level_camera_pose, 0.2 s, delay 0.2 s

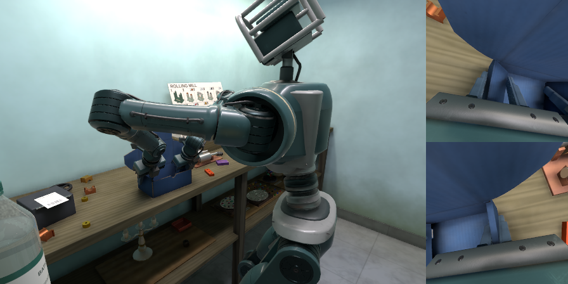R -151 428 994, -38 84 40, 72 -1 70, 9. L -268 401 878, -34 81 48, 72 -11 69, 42. Base. Camera 449, 0 27 96, 100 0 0
R462607499462584540572499570009 L433600469466581548572489569042 B500500500

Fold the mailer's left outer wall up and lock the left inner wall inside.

R462608499461582542572498570000 L431604468461582542572498570018
